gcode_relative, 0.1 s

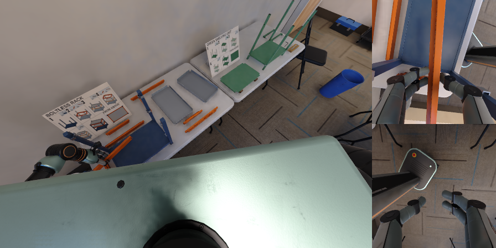R 124 -242 209, -3 7 -100, 59 -80 -7, 31, tips 0 -25 145, 12 23 146, -12 23 146. L 291 428 197, 1 -17 -99, -73 -67 11, 15, tips 0 16 144, 12 -16 146, -12 -17 146. Base. Camera 110 -7 929, 41 -6 -91, -15 -99 0

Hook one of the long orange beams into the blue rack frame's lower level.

T1 G91 G1 X0.0 Y-0.3 Z-0.1 A0.0 B0.0 C0.0 S31.4
T2 G91 G1 X8.8 Y-22.4 Z10.4 A0.8 B-0.6 C-2.1 S0.1
